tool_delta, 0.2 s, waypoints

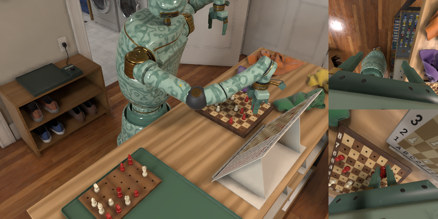R 373 773 919, -1 100 -1, 4 -1 -100, 16. L 295 684 1559, 0 100 0, 56 0 -83, 110. Base. Camera 1630, -2 64 77, 100 3 0

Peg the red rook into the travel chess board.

R504499502500501500484 L499500500500500500500 B500500500
